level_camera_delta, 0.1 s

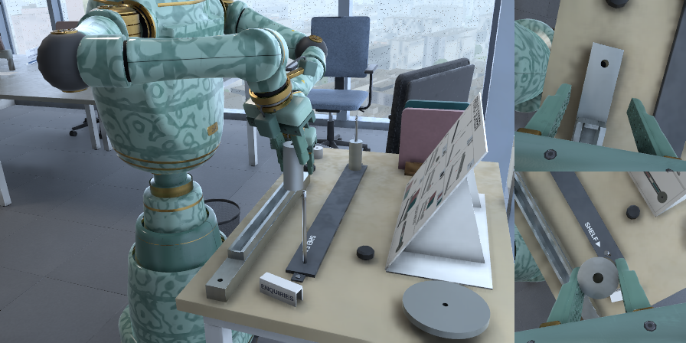R 50 311 828, 26 91 33, 77 1 -63, 34. L 83 492 1206, 11 95 28, 93 0 -36, 64. Base. Camera 559, -2 38 92, 100 4 0

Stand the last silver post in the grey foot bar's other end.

R512501508500500500490 L500500500 B500500500
